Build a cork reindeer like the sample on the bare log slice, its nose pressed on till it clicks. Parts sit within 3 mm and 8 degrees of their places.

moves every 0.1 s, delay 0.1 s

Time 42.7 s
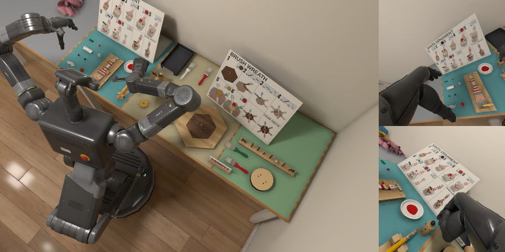C568 R433836467504590543507457590000t521543581i518546624m506543574r490540566l478539559e496777389 L359777469500600500465500406096t515512623i521394624m504394625r487393622l472396602e284770452

R501495499i500501500
hold
Ri500501500
hold
Ri500501500
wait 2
Rt499501502i499504501
Rt499499517i498518505
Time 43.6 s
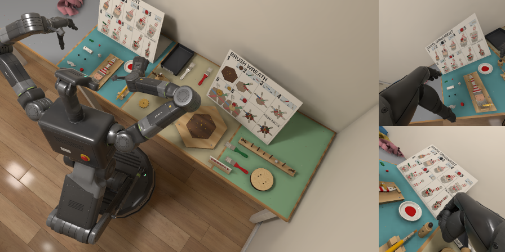C568 R433833467504590543507457590000t521543581i518544623m506543574r490540566l478539559e496776388 L359777469500600500465500406096t515512623i521394624m504394625r487393622l472396602e283770452

Rt497483538i497535506
Rt495454539i497552500l501500500
Rt495450524i499544496
Rt497463505
hold
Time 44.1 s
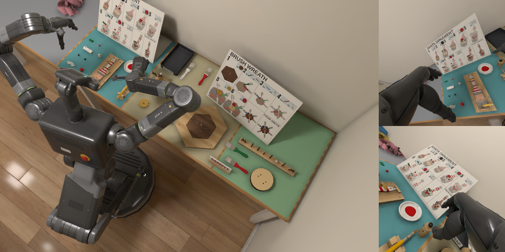C568 R433833467504590543507457590036t517514623i515587628m506543574r490540566l478539559e496776388 L359777469500600500465500406096t515512623i521394624m504394625r487393622l472396602e283770452

Rt500494499
hold
hold
Rt505503501i501504499m500500501
Rt534523502i503509497m499499515r500499505l501500501
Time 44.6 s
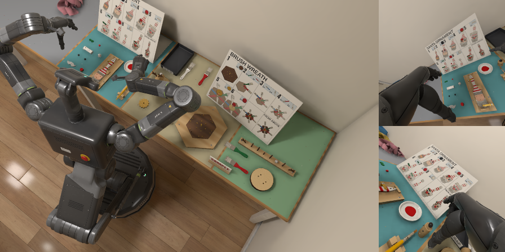C568 R433833467504590543507457590071t515488623i515604624m506543574r490540566l478539559e496776388 L359777469500600500465500406096t515512623i521394624m504394625r487393622l472396602e283770452

Rt557554489i506523488m498529545r499507531l500500514
Rt551580468i509530480m498581543r495547553l492523541
Rt513587454i508527479m499601512r493592532l483564536
Rt486562463i505516485m500573485r494590500l479576511
Rt478532482i502506494l488555487
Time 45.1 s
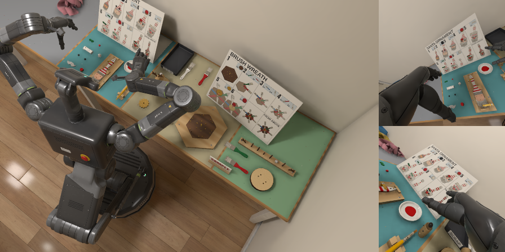C568 R433833467504590543507457590042t580570594i524636605m504619624r485588622l471564602e496776388 L359777469500600500465500406096t515512623i521394624m504394625r487393622l472396602e283770452

Rt488508498i499497503m500506495l497518491
Rt496494506i494476519m500481511r501495503l500504497
Rt493479512i491444528m500433515r502455517l502484510
Rt483466510i493422520m501405483r506413497l511442507
Rt471458500i497436506m502425457r506416459l517426479
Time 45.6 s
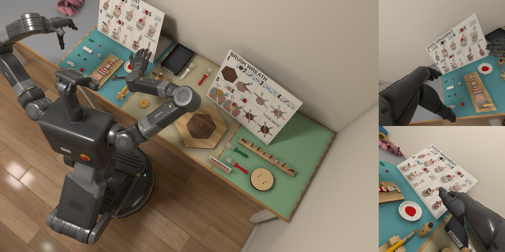C568 R433833467504590543507457590009t556592584i520615619m504618623r483623614l460612595e496776388 L359777469500600500465500406096t515512623i521394624m504394625r487393622l472396602e283770452

Rt472465493i500466498m501467458r504453447l514447461
Rt483478494m501493481l509482466
Rt492491497
Rt498498498i500497499m501500495l501499494
R500501499t497498498i501494498l500501496
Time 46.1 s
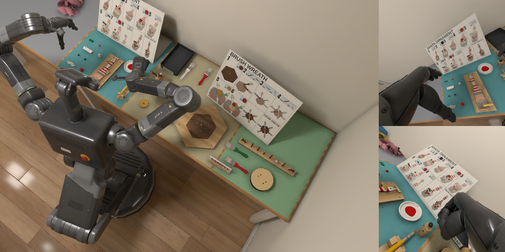C568 R433833467504590543507457590000t524546582i517554626m506543579r490540567l478538564e496776388 L359777469500600500465500406096t515512623i521394624m504394625r487393622l472396602e283770452

R499506499m500500497l500501497
R499510499
R500510499i500498500
R500509499i499500500
R500507499
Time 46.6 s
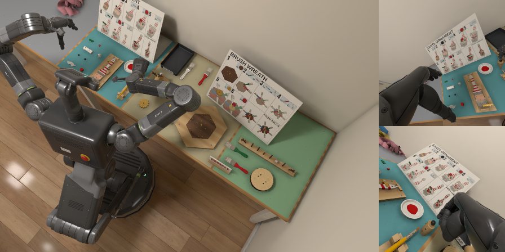C568 R433837467504590543507457590000t521545580i517548625m506544575r490540567l478539560e496778389 L359777470500600500465500406096t515512623i521394624m504394625r487393622l472396602e283771452

R500504499i500501500
hold
R500500499
Ri500502501
hold
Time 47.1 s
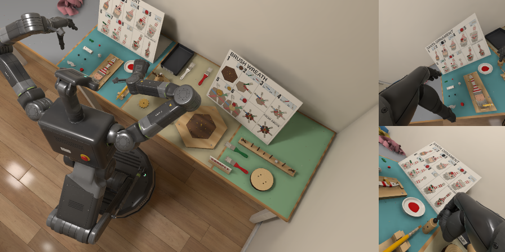C568 R433839467504590543507457590000t521544580i518546624m506544575r490540567l478539560e496779390 L359777469500600500465500406096t515512623i521394624m504394625r487393622l472396602e283770452

hold
R500501500
R500503500
R500506500
R500506499
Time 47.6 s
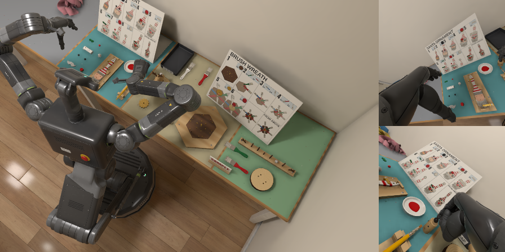C568 R433840467504590543507457590000t521544580i518548625m506544575r490540567l478539560e496780391 L359777469500600500465500406096t515512623i521394624m504394625r487393622l472396602e283770452

R500508499
R500510499
R501513499i500499500
R501514498i500498499
R501514498i500497499
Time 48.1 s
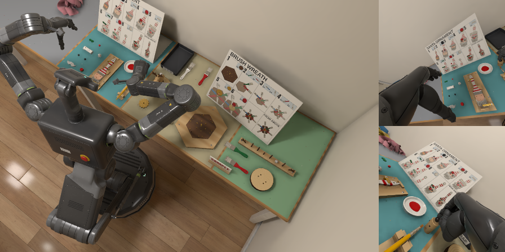C568 R433841468504590544507456589000t521544580i517550625m506544575r490540567l478539560e496781392 L358777469500600500465500406096t515512623i521394624m504394625r487393622l472396602e284770452

hold
hold
Rt500499501
hold
R501499500t500498501
R500494500
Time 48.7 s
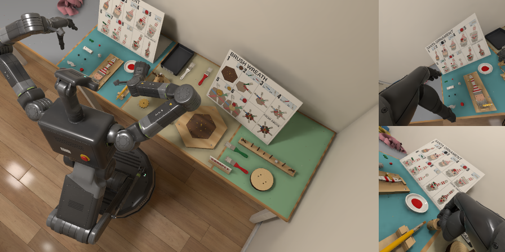C568 R433844467504590543507457590000t521545580i517548624m506543575r490540567l478539560e496782392 L359777469500600500465500406096t515512623i521394624m504394625r487393622l472396602e284771452

R500490500e501498497
R500487499
R500486498t500501500
R500485498
R500484499
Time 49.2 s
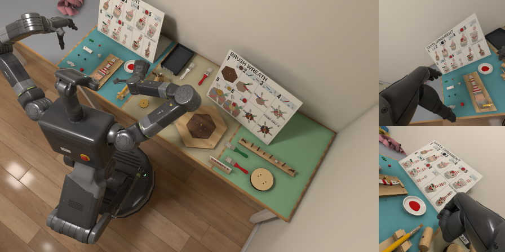C568 R433840467504590543507457590000t521543581i517548624m506543575r490540567l478539560e496781391 L359777469500600500465500406096t515512623i521394624m504394625r487393622l472396602e283770452

R500481499
R499482499
hold
hold
hold
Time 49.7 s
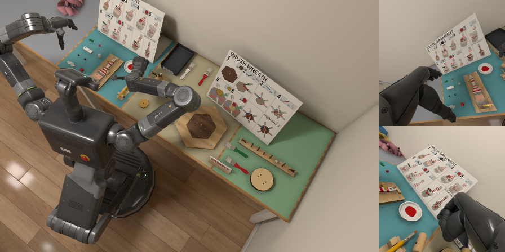C568 R433833467504590543507457590000t521544581i517548624m506543575r490540567l478539560e496776388 L359777469500600500465500406096t515512623i521394624m504394625r487393622l472396602e283770452

hold
hold
R500495499
R500492499
R500493499
hold
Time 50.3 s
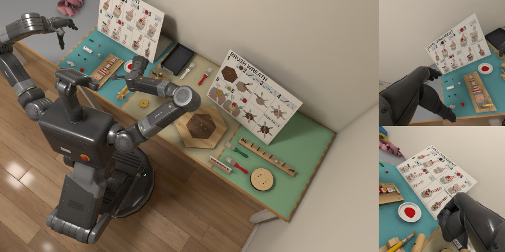C568 R433832467504590543507457590000t521544581i517548624m506543575r490540567l478539560e496775387 L359777469500600500465500406096t515512623i521394624m504394625r487393622l472396602e283770452

hold
Ri500501500
Rt500500508i499509503
Rt498491529i497528505
Rt496467542i498545502
Rt495449532i499545497l501500500
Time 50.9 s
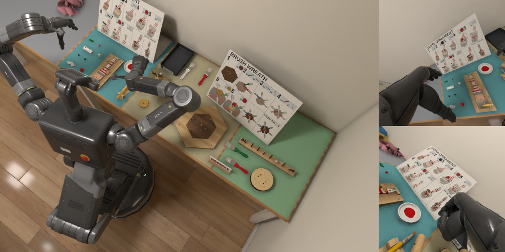C568 R433831467504590543507457590000t521544592i516560628m506544575r490540567l478539560e496775387 L359777469500600500465500406096t515512623i521394624m504394625r487393622l472396602e283770452

Rt497456513i501530495
Rt498474499
hold
hold
hold
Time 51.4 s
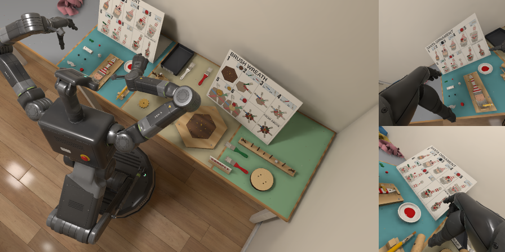C568 R433831467504590543507457590069t515490623i516605624m506543575r490540567l478539560e496775387 L359777469500600500465500406096t515512623i521394624m504394625r487393622l472396602e283770452

Rt500499500
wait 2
R500499498498500501500t500507502i499498501
R500500497496501501500t500512501i499492501
R499501497495501501500i499489501
R499502496494501500500t500511500i500487501
R499502496494501501500t500511500i500488500
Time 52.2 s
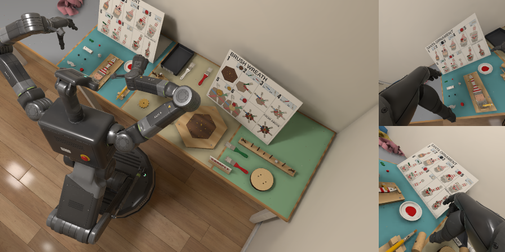C568 R433832466503592539508461592056t515499625i515597625m506543575r490540567l478539560e495774387 L359777469500600500465500406096t515512623i521394624m504394625r487393622l472396602e283770452

R500501496494501501500t500504500i500498500
R500501497494501501500t501512500i501490500m500500498r500501498l501500499
R499501497494501500500t500501500i500498500m500500499r500501500l501500500
R499502496494501500500t500503500i500496500m500500501
R499502496494501501500t500509499i500490499m500500501r500500499l500501500
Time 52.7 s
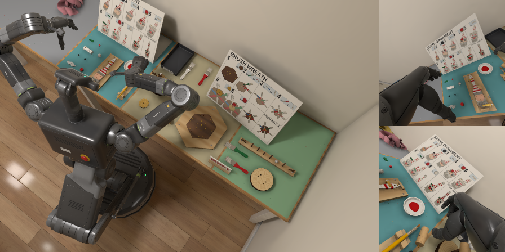C568 R432833465503596528510472595036t516512625i515583626m506544573r490540566l479539559e494771387 L359777469500600500465500406096t515512623i521394624m504394625r487393622l472396602e283770452

R500502496494501501500t501524496i502477496m500500497r500500497l500500498
R500501496494501501500t500501500i500499500m500500499r500499500l499500500
R500501497494501501500t499490501i499510501m500500501r500500501l500500501
R499502497494501501500
R499504495492501501500
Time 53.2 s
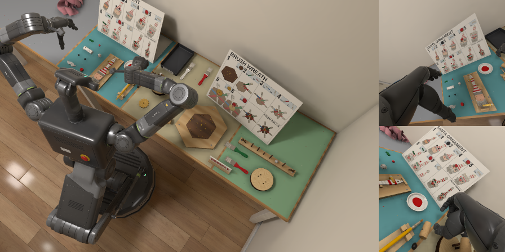C568 R432835463501598518513482598027t515518624i515576625m506543573r490540565l478539559e492769388 L359777469500600500465500406096t515512623i521394624m504394625r487393622l472396602e283770452

R499506494490502501500
R500510495490502501500e497503508
R499514495491502501500e500511511
R500511496e501512509
R500504498498500500500
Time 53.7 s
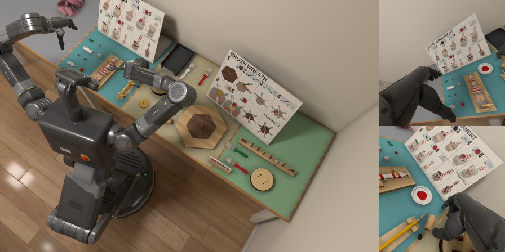C568 R432838460500600504515496599036t515511625i515581625m506543574r490540566l479539560e491770391 L358777469500600500465500406096t515512623i521394624m504394625r487393622l472396602e283771452

hold
hold
hold
hold
hold
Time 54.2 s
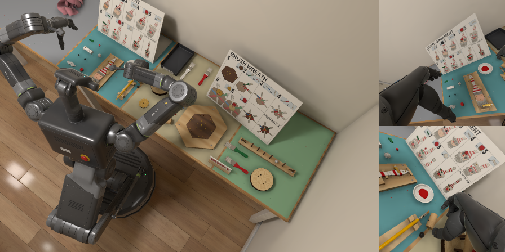C568 R431841460500600500516500599036t515511625i515581625m506543574r490540566l479539560e491771391 L359777469500600500465500406096t515512623i521394624m504394625r487393622l472396602e283770452

hold
R500506499
R500513499
R500517499
R500516499500499500500
R500513498
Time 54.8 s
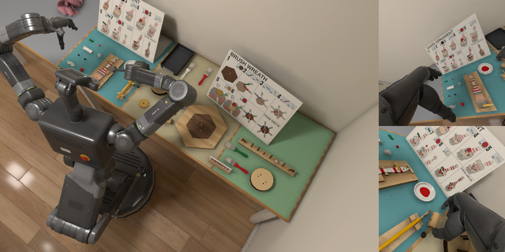C568 R431845460500600500516500599036t515511625i515581625m506543574r490540566l479539560e491773393 L359777469500600500465500406096t515512623i521394624m504394625r487393622l472396602e283770452

R500510498
hold
hold
hold
Rt500504500i500497500
Rt500507500i500495500
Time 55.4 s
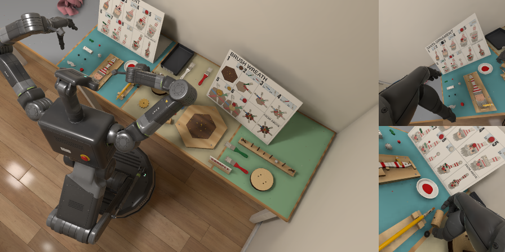C568 R431850460500600500515500599036t515511625i515581625m506543574r490540566l479539560e492775395 L359777469500600500465500406096t515512623i521394624m504394625r487393622l472396602e283770452

Ri500495500
Rt500505500i500495500
Rt500504500i500495500
Rt500504500i500495500
Rt501502499i501497499
Rt501507499i501493499m500500498r500500498l500500498
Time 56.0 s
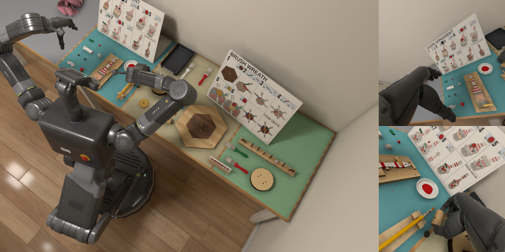C568 R431850460500600500515500599025t515519625i515575626m506543574r490540566l479539560e492775395 L359777469500600500465500406096t515512623i521394624m504394625r487393622l472396602e283770452

Rt501511498i501489498m500500497r500500497l501500497
Rm500500497r500500497
Rt500512498i501488498m500500497r500500497l501501497
Rm500500497r500500497
Rm500500497r500500497l500500498
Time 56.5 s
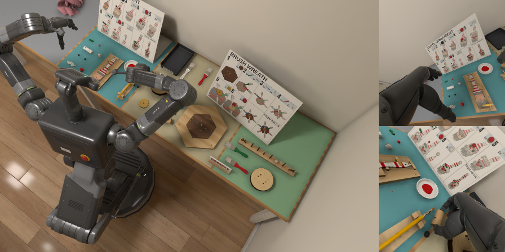C568 R431850460500600500515500599024t515519624i515574625m506544571r490540562l479540556e492775395 L359777469500600500465500406096t515512623i521394624m504394625r487393622l472396602e283770452

Rt501512498m500500497r500500497l500500498
hold
Rm500500497r500501497l500501498
R500497499
R500491499m500500497l500501498
R500486499m500501498r499501499
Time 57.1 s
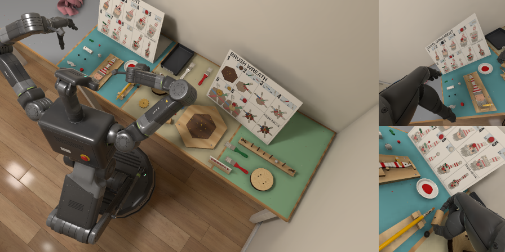C568 R431849460500600500515500599024t515519624i515573625m506544565r490541557l479541552e492775394 L359777469500600500465500406096t515512623i521394624m504394625r487393622l472396602e283770452

R500485499
R500486499
R500486499r500502499
R500489499
hold
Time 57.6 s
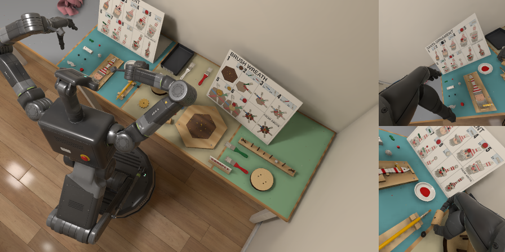C568 R431843460500600500515500599024t515519624i515573625m506545563r490542556l478541551e491772392 L359777469500600500465500406096t515512623i521394624m504394625r487393622l472396602e283770452

hold
hold
hold
hold
R500488499e501499497
R500476499e500494493
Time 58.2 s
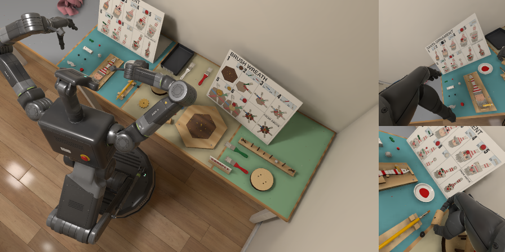C568 R431842460500600500515500599024t515519624i515573625m506545563r490543556l478541551e491771391 L359777469500600500465500406096t515512623i521394624m504394625r487393622l472396602e283770452

R501465499e498489490
R500461499e497486489
R500459499e496486489
R500459499e496487490
R500459499e495488491
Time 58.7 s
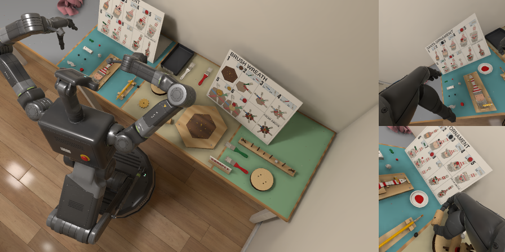C568 R431824460500600500515500599024t515519624i515573625m506545563r490543556l478541551e490766386 L359777469500600500465500406096t515512623i521394624m504394625r487393622l472396602e283770452

R502459498e496489491
R507460494500501500500e499491487
R515463488500502500500e504494481
R528475478500504500500e514504472
R538486469500505500500
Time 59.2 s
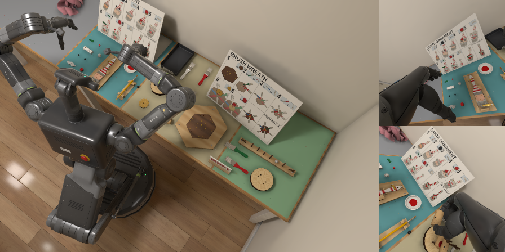C568 R435805457500600500517500599024t515519624i515573625m506545563r490543556l478541551e490761380 L358777470500600500465500406096t515512623i521394624m504394625r487393622l472396602e283770452

R543495463500506500500
R542498460499506500500
R537500456499506500500e520526457
R533500453499506499500e518530457
R529499451500506499500e515532458
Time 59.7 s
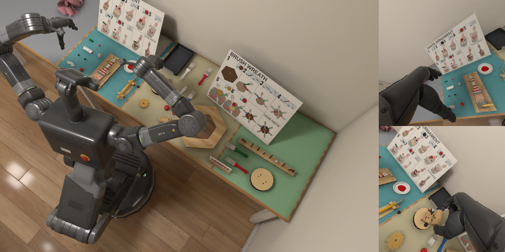C568 R456803437499600500527500596024t515519624i515573625m506545563r490543556l478541551e501770358 L359777469500600500465500406096t515512623i521394624m504394625r487393622l472396602e283770452

R527499449500507499500e512535459
R527499448499507500500
R527499448499507500500
R526499449499506499500
R526499449499506499500
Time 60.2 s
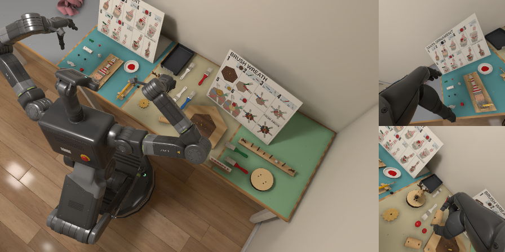C568 R470803411499600501538499593024t515519624i515573625m506545563r490543556l478541551e507789337 L359777469500600500465500406096t515512623i521394624m504394625r487393622l472396602e284771452

R526499449499506500500
R524499452499506500500
R517499466
R508499482499503499500e497508490 Le501500500
R503498491e497498490
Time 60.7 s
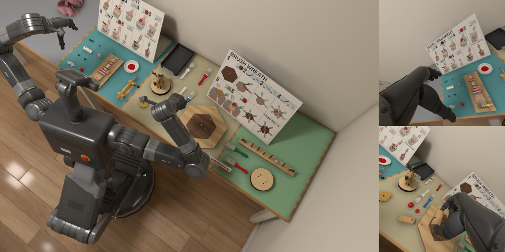C568 R481803390499600501545499589024t515519624i515573625m506545563r490543556l478541551e506810326 L359777469500600500465500406096t515512623i521394624m504394625r487393622l472396602e284771452

R502498492e495497488 Le499499499
R502498491499501500500e496500490
R502499492499501500500e497501492 Le500500499
R503498492e496502493
R502499492500501500500e496503493
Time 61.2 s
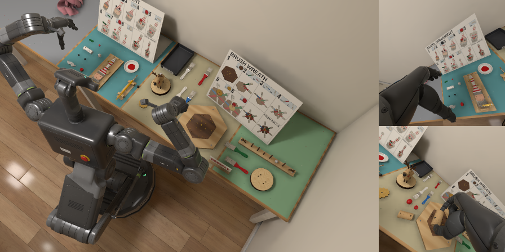C568 R482803386500600500547500588024t515519624i515573625m506545563r490543556l478541551e504810321 L359777469500600500465500406096t515512623i521394624m504394625r487393622l472396602e283770452

R502498492500501500500e496503493
R502499492500501499500e496503492
R502499492500501499500e496503492
R502499492500501500500e494503491
R502499492e494503490
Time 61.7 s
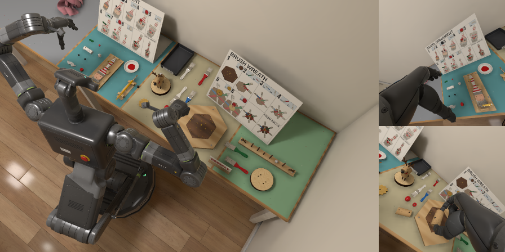C568 R484803382500600500549500587024t515519624i515573625m506545563r490543556l478541551e503812318 L359777469500600500465500406096t515512623i521394624m504394625r487393622l472396602e283770452

R503499489500502500500e493503488
R505499474500504500500e483507472
R507499455500505500500e470511456
R506499444500505500500e460512450
R504499446500505500500e456512452
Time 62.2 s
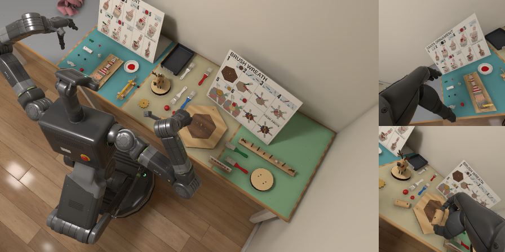C568 R487803371500600500553500585024t515519624i515573625m506545563r490543556l478541551e495815306 L359777470500600500465500406096t515512623i521394624m504394625r487393622l472396602e283770452

R501501459500504500500e464511466
R500503474499503500500e476510479
R500503488e488506490
hold
hold
